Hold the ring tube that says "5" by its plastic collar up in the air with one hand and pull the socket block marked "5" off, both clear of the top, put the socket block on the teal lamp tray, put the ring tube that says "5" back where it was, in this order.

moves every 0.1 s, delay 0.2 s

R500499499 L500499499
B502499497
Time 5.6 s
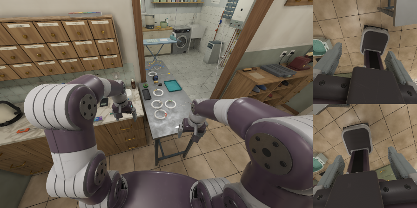C545 R543635321500600500600500493094e547537263 L456631347499600499600500492094e454540287

B507496488
B514493476
B521489465
B527485455
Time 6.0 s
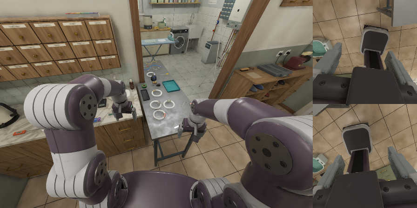C545 R543634321500600501600500493094e548537265 L456631347500600500600500492094e455540289

B532482446
B536480438
B540477431
B542475427
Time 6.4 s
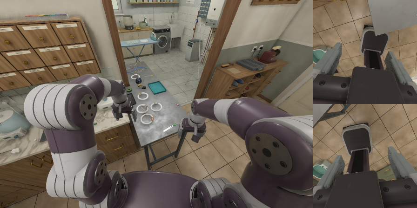C545 R543634321500600500600500493094e547537263 L456631347500600499600500492094e454540287

B544475425
B544475424
B543474425
B541476429
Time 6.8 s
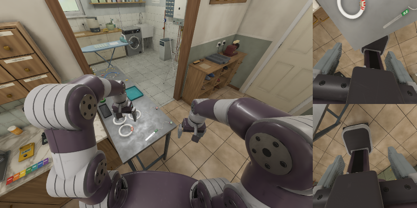C545 R543635321500600500600500493094e547537263 L456631347500600499600500492094e454540287

B538478434
B535480440
B530483449
B524487459
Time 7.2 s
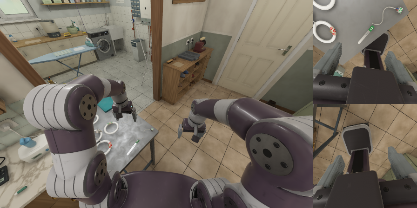C545 R543635320500600500600500493094e545537261 L456631346499600499600501492094e451539283

B518491469
B511494481
B505497492
hold
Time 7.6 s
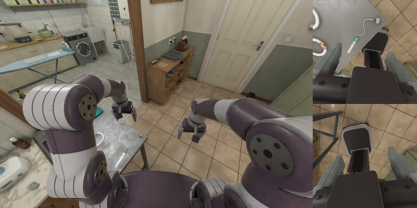C545 R543635320500600500600500493094e545537262 L455631346499600499600501492094e452539285

hold
hold
hold
hold
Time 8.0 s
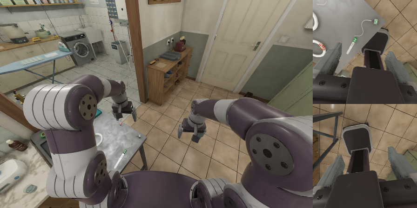C545 R543634321500600500600500493094e547537263 L456631347500600499600500492094e454539287

hold
hold
L491502497500496500460
L481506495501491500460
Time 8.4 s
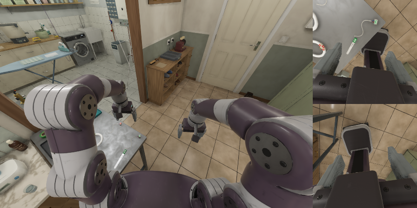C545 R543635321500600500600500493094e547537263 L456631347499600499600500492094e454540287

L472510492501485500460
L463513490501479500482
L454517489502470499500
L448519487503462499500
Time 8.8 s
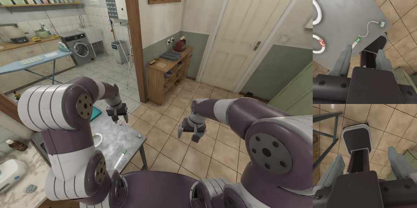C545 R543635321500600500600500493094e547537263 L446635345500600500599500510044e451540287

L446519487503457499500
L447519487502454499500
L449519487502453498500
L450518488502453497500
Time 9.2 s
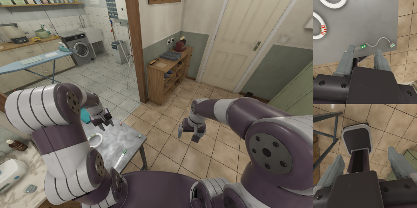C545 R543634321500600500600500493094e547537263 L421644340502600505571495571044e441542289

L451517488502452497500
L452517488502452497500
L452518488502453496500
L451518487502453495500
